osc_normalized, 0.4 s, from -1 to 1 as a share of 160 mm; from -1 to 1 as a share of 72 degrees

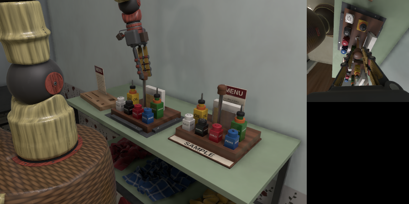R 509 10 206, 3 -21 -98, 99 11 0, 30. Base. Camera -282 -546 460, 78 50 -37, 54 -84 1

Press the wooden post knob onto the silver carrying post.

[-0.004, 0.000, 0.002, 0.003, 0.000, 0.000, 0.31, 0.000, 0.000, 0.000]
